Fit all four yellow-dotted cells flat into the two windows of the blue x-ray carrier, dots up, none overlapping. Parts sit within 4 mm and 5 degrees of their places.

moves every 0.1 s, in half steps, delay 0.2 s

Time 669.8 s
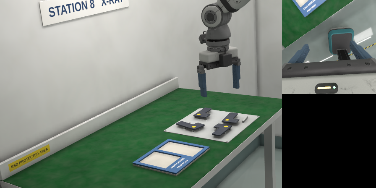C516 R552600577499600500590500544110e616492530

hold
B503500500
B511500500
B521500500
B530500500
B537500500
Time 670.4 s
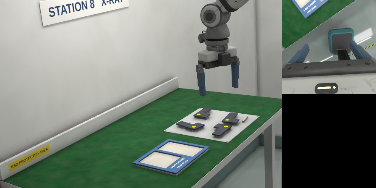C516 R551600581499600500590500544110e614492534

B543500500
B546500500
B547500500
B544500500
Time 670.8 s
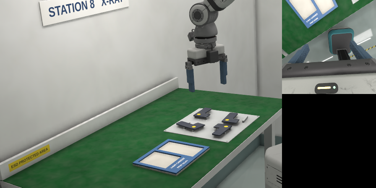C516 R544600594499600500590500544110e608492545

B538500501
B531500501
B522500501
hold
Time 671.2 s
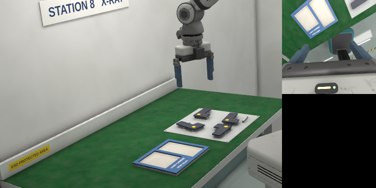C516 R536600610500600500590500544110e600492561

hold
hold
hold
hold
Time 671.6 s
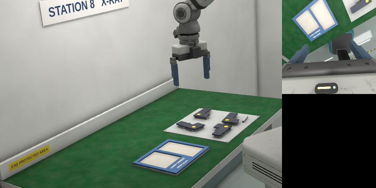C516 R535600613499600500590500544110e598492566

hold
hold
hold
R513502521500508500460 B500500500
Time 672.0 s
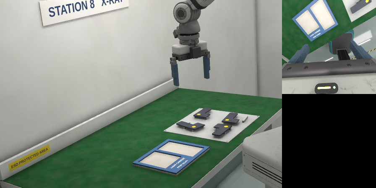C516 R535600613499600500590500544110e598492566

R528506543500516500460
R541520568500524500460
R550538585500528500460
R557552595500532500460
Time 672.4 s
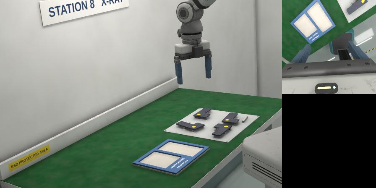C516 R540602621499600500594501534091e598493569

R561560601502534500500
R561564601502536500500
R561566601502536498500
R561570603502536498500
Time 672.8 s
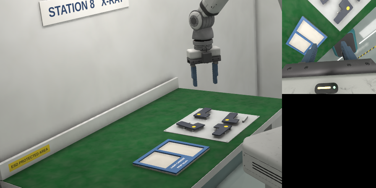C516 R550612639499600500599501514059e595496579

R561572603502536500500
R561576603502536500500
R561580603502536500500
R561584603500536500500
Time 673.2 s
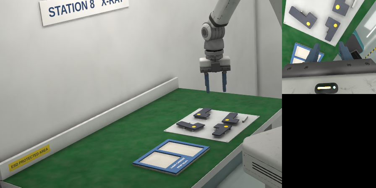C516 R563627661499600500599501488051e594504597

R561584601502534500500
R558582593502532498500
R550578583502530498500
R537572564502522500500
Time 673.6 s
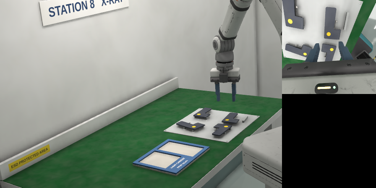C516 R577646684500600500592500461051e596521621

R526560545502514500500
R511534523502508500500
R504512508
hold
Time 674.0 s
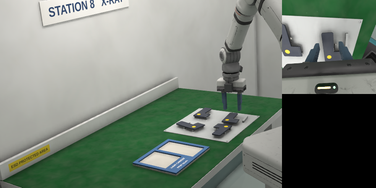C516 R583658694500600500587500450051e598533631

hold
R498518502500500500496
R498534506500500500492
R498530506
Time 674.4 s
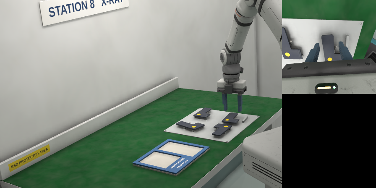C516 R583660694500600501586501450051e598534632

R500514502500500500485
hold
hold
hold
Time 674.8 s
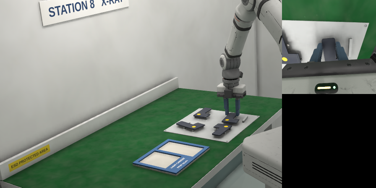C516 R583664695500600501586500450035e598537634

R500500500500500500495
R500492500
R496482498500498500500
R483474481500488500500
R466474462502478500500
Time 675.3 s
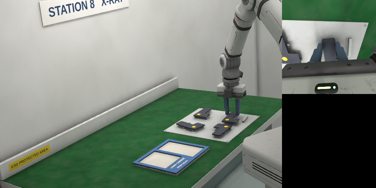C516 R582662695500600500587500450034e598536633

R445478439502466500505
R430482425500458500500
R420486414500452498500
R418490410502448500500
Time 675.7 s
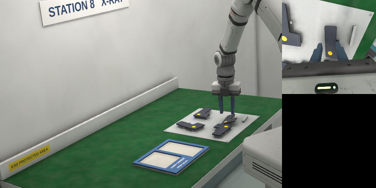C516 R574658686500600502594501467033e594530628

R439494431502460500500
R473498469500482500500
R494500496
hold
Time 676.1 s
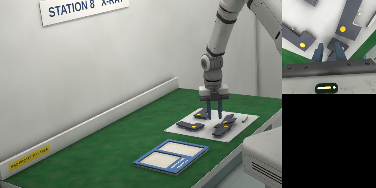C516 R560656670500600503600500497030e585523619

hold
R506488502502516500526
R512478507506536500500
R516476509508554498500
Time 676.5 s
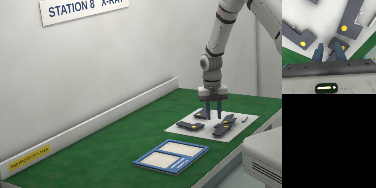C516 R560656670500600503600500493030e585523618

R520482509510568496500
R523486513510576494500
R525490511510580494500
R525494511508582492500
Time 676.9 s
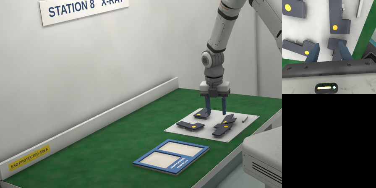C516 R563652672504600508590500456055e586520616

R525496511508584490500
R528498509507584488500
R528500507505584488500
R528504507505584488500
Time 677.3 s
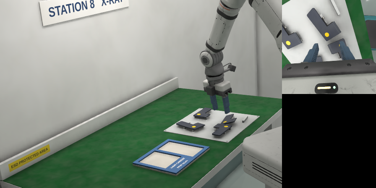C516 R569651674515599509550500413056e586521617

R526508507503582488500
R524510505500576490500
R520512503498568490500
R516518501498552492500
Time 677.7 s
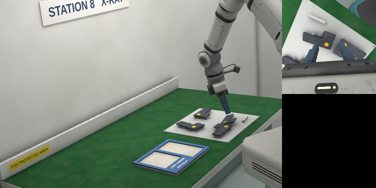C516 R574652676525597498492500400056e585525620

R510522500498534496500
R504516500500518498500
R502506500
hold
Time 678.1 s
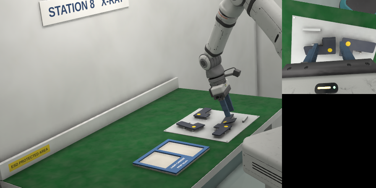C516 R577656676527595488459500409056e586531626

hold
R506522496498498500497
R512542491498500500493
R510538492
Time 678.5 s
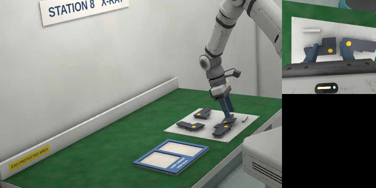C516 R577656676527595488459501409056e586531626

R506516496500500502482
R502504498
hold
hold
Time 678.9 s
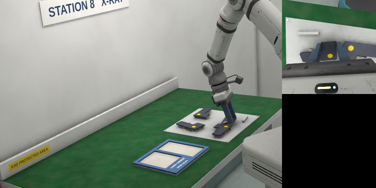C516 R579663675527595487459499409041e586535629

R500498500500500500495
R500482498
R498464496500498500500
R485460481502486502500
R468468460502472504500
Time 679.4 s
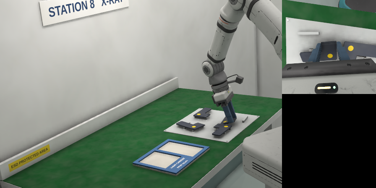C516 R579661675527595487459499409040e586534628

R449478437502456506500
R436486423502446510500
R428492412501438512500
R424496406499436512500
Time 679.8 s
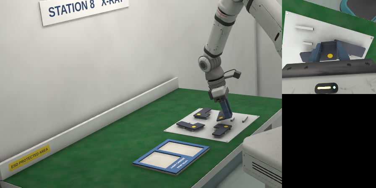C516 R573655668526596493476500403040e583525620

R423500402497434512500
R421504402495434514500
R421510402493434514500
R423512404493436512500
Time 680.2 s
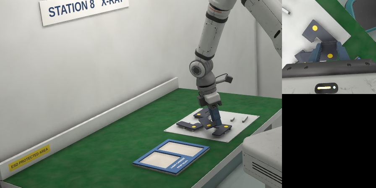C516 R557654648519598504523500403040e576517607

R428516408492440510500
R438518419492446508500
R453524438494458506500
R466528456496472504500
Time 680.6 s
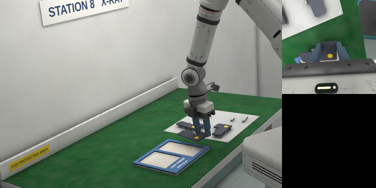C516 R541656628508599507564500423040e568515596

R481520479496486504500
R494506494498496502500
hold
R500498500500500500500
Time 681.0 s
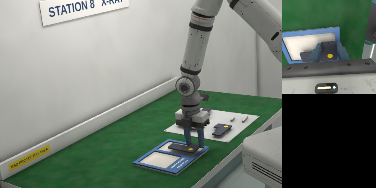C516 R534661618504600504580499440040e562518593

hold
hold
R500508504
R498514506498500500500
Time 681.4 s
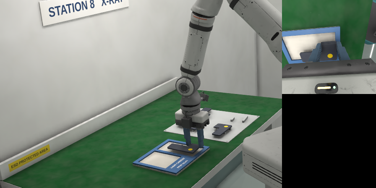C516 R534661618504600504580499440040e562518593

R496516504
R498512502
R500508496
R502504494
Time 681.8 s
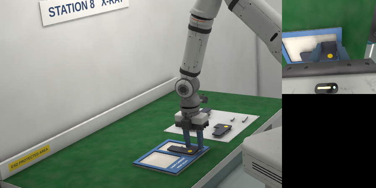C516 R533664619504600503580499440040e560520595

hold
R502500496500500500510
R500500498500500500506
hold
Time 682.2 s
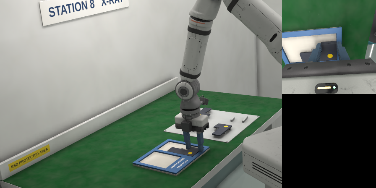C516 R534665618504600503580499440040e560520595

hold
hold
hold
R500490500500500500503
R502480502
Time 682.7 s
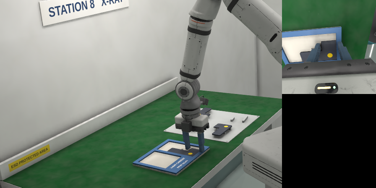C516 R534665618504600503580499440046e560520595

R515470517
R530468536498500502500
R547472556498500504500
R559480569
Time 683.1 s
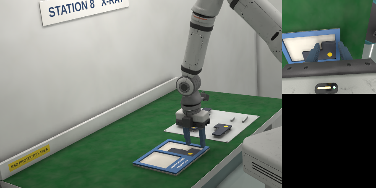C516 R536660622504600503580499440049e565517595

R566486579498500502500
R568490581498500502500
R566496577498500504500
R559504567
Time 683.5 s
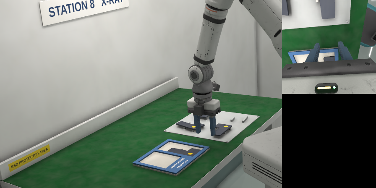C516 R548656635502600501580500440049e573515601

R544514552
R530520536500500500500
R515514519
hold
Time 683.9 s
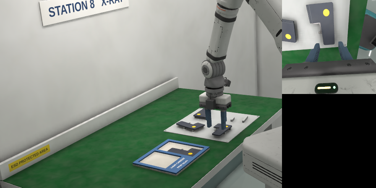C516 R559658648500600500580500440049e581517610

hold
hold
R500500500
R500502500500500500497
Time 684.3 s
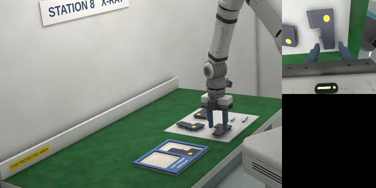C516 R560659650500600500580500440049e582518612

R500516500
R500528500
R500526500500500500496
R500514500500500500484
hold
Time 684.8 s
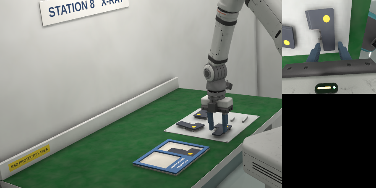C516 R560663650500600500580500440043e581521615

hold
hold
R500498500500500500495
R500490500
R496480498500496500500
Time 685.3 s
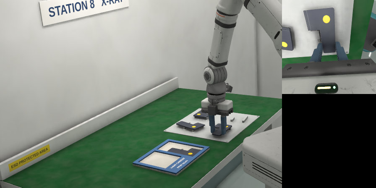C516 R560664650500600500580500440035e580522615

R479472481500480500500
R458470464500462502500
R435476443498440502500
R417482428498424500500
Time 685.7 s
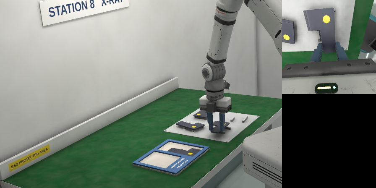C516 R557660647500600500585500448034e580519612

R406488417496412500500
R402494413496408500500
R400500413496406500500
R402504415496406500500
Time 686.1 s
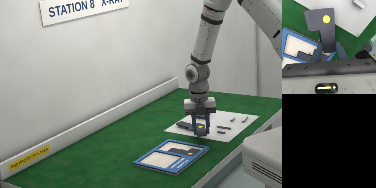C516 R537657630501600498599500510034e569516599

R408510421496412500500
R419514430496422500500
R438522447498442500500
R458528464498460500500
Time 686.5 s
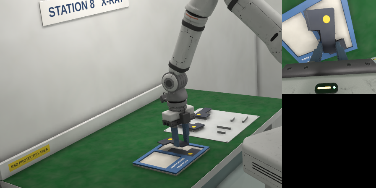C516 R518658613503600497574500568034e556520589

R479520483498480500500
R492506494
hold
hold
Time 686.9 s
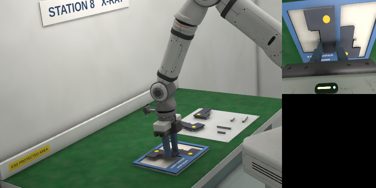C516 R512662608504600497560500580034e551524587

R500504500502500502500
R498506500
R498508498
R498510500
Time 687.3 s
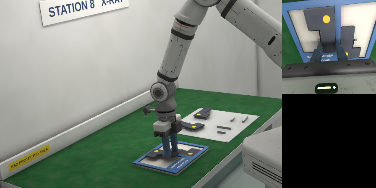C516 R512663608503600497560500580034e551524587

R500508502
R500504504
R500502504
R500500504500500500510
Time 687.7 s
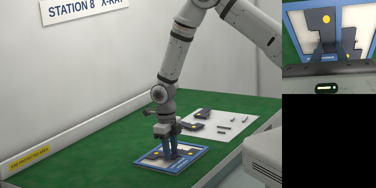C516 R512664608503600497560500580034e550525588

R500500502500500500507
hold
hold
hold
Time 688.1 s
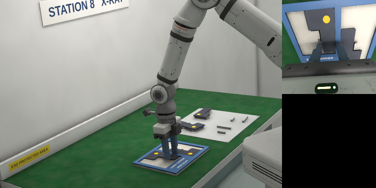C516 R512665608503600497560500580042e550525588

hold
R502490500500500500503
R504480504500498500509
R511476525500490502500
R522478551500478502500
R534482580502468500500
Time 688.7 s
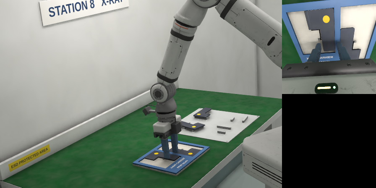C516 R512663609503600497559500580047e551524588

R543486600502458500500
R549488614500454500500
R552488621500450500500
R552490623502450502500
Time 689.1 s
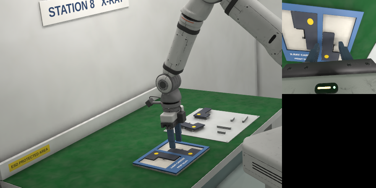C516 R518659624503600499541500591050e558522595

R552492623502450502500
R552494623502450500500
R552496623502448500500
R552496621502448500500
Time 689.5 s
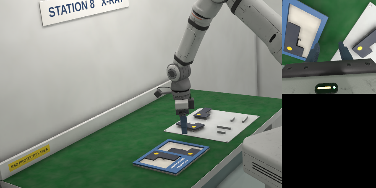C516 R529657650502600500506500600050e566525608

R552498621500450502500
R552500623500450502500
R552502623500450500500
R552502623502448500500
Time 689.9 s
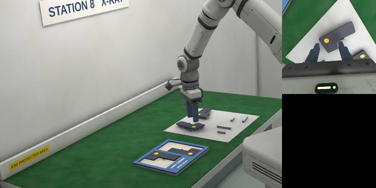C516 R541656679501600500465500594050e576534623

R552504621502450500500
R549506610500454502500
R541508598500458502500
R530512576502468500500
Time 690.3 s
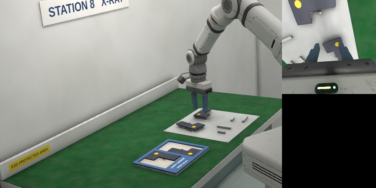C516 R552657704500600501434500575050e583547635

R522514551502478500500
R511510525
hold
hold
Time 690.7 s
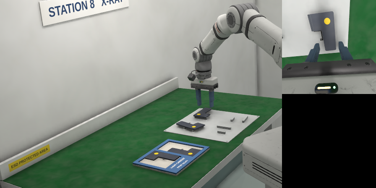C516 R558659718499600500420499560050e586557641

hold
hold
hold
R498514498500498500497
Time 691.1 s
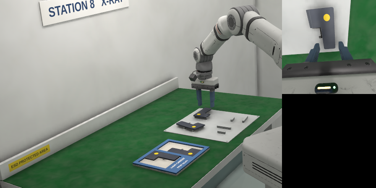C516 R558659719499600501420499560050e586557641

R496528498500498500493
R496526498
R498512500500500500484
hold
hold
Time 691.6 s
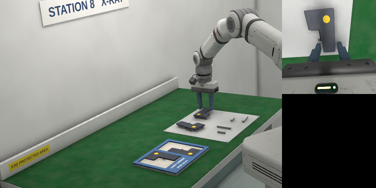C516 R558664718499600501419499559039e585560641

hold
R500500500500500500495
R500492500
R500482496500502500500
R491474474500514500500
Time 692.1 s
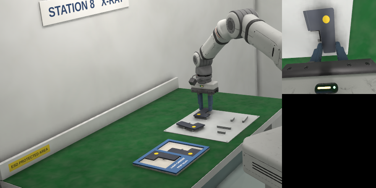C516 R558664718499600501419499559034e585560641

R481472445500528500500
R468474412500542498500
R461480390500554498500
R458486376500562498500
